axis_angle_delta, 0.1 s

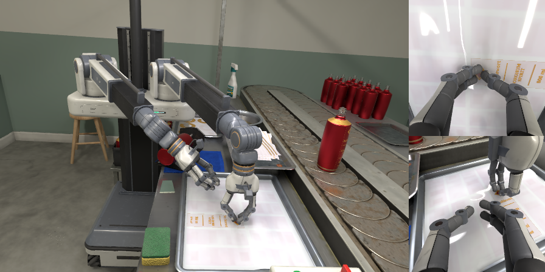R 605 366 71, 27 77 -58, 95 -32 1, 9, tips 0 -14 146, 12 13 147, -12 13 147. L 706 438 18, 8 3 -100, 0 -100 -3, 0, tips 0 15 143, 12 2 145, -12 -6 145. Camera 1325 284 529, -92 5 -38, 3 100 7

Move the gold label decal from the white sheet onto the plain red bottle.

right position: 0.0 0.0 -0.1; gripper: 1.0; thumb: 0.0 0.0 0.0; index: 0.0 0.0 0.0; middle: 0.0 0.0 0.0
left position: 0.0 -0.1 -0.2; rotation: 0.69 0.72 -0.09 0.1; gripper: 0.1; thumb: 0.0 0.0 0.2; index: 0.0 -0.2 0.1; middle: 0.0 0.1 0.2
